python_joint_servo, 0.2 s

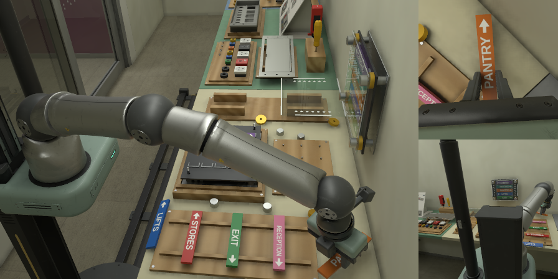R joints 25 70 16 43 -2 62 -67, 755 -196 45, 18 19 -97, 74 -67 0, 25. Torso joints 539. Base. Camera 609 -786 786, -15 79 -59, 99 14 -7
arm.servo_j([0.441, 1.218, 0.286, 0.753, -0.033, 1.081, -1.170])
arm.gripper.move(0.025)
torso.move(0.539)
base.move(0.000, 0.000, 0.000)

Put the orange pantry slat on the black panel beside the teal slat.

arm.servo_j([0.431, 1.127, 0.268, 0.856, -0.023, 1.064, -1.079])
arm.gripper.move(0.000)
